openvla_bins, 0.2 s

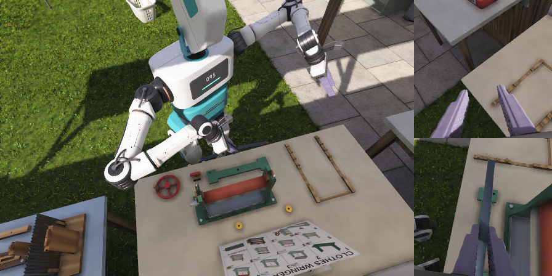R 118 50 894, 53 36 76, 24 80 -55, 15. L 546 -217 880, 65 57 50, -32 81 -49, 49. Base. Camera 1017, -9 -54 -84

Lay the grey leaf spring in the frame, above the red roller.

121 137 92 128 128 128 0 128 128 128 128 128 128 98 128 128 128
